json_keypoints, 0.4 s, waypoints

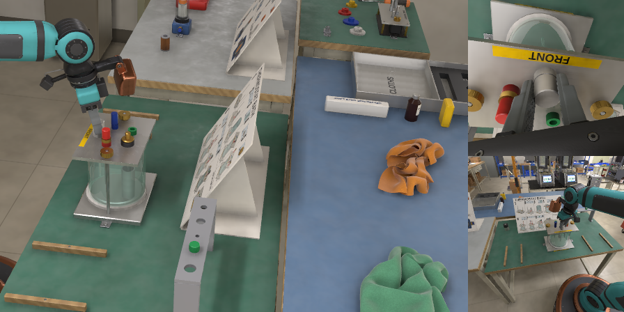R 433 47 966, 21 1 -98, -5 100 0, 25. Camera 334 -1427 1841, 24 80 -54, 97 -24 7
{"arm": {"points": [408.0, 45.4, 1083.2, 434.2, 24.1, 965.9, 432.1, 69.3, 965.9]}}

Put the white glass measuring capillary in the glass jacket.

{"arm": {"points": [408.4, 45.5, 1082.7, 434.8, 17.0, 965.3, 432.0, 76.2, 965.3]}}
